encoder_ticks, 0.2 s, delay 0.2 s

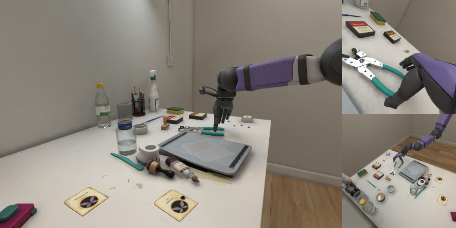R joints 19 17 71 48 -51 14, 468 -305 42, 12 3 -99, 22 -98 0, 93, tips 15 -10 122, 21 103 119, 4 105 123, -13 105 119, -28 102 98. Torso joints 420. Base. Camera 265 449 282, 48 -84 -25, -87 -49 -2
2266,2245,2857,2590,1464,2202,93,15,-10,122,21,103,119,4,105,123,-13,105,119,-28,102,98,420,0,0,2048

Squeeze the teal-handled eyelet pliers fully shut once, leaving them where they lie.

2267,2249,2831,2572,1479,2228,93,15,-10,122,21,103,119,4,105,123,-13,105,119,-28,101,98,420,0,0,2048
